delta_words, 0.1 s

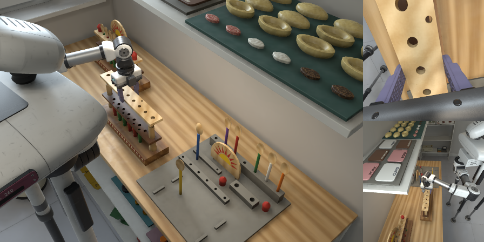R -208 879 1072, 0 100 0, 79 0 61, 58. Base. Camera 1101, 0 69 72, 100 0 0

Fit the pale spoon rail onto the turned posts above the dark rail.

R left 9 down 4 away 7 tipaway 0 close 10 B500500500
